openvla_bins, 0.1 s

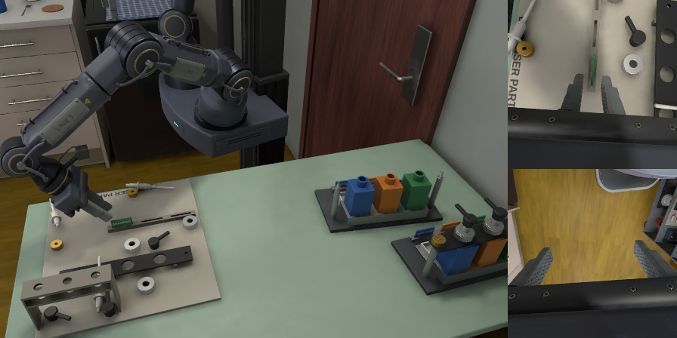R -466 -517 1407, -1 78 62, 47 55 -69, 110. L -342 98 1005, 55 55 63, 27 60 -76, 24. Base. Camera 775, 1 -78 -62

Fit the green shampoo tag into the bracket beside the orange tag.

128 128 128 128 128 128 255 130 129 130 127 127 129 55 128 128 128
